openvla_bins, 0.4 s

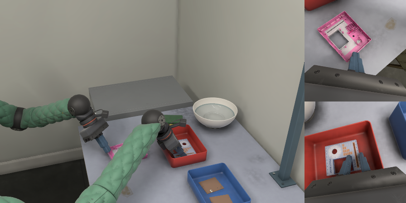R 118 204 1370, 55 63 55, 29 47 -83, 25. L -182 192 1375, 50 85 19, -49 45 -75, 0. Camera 899, -1 -86 -51

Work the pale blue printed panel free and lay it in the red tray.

128 128 128 128 128 128 93 128 128 128 128 128 128 0
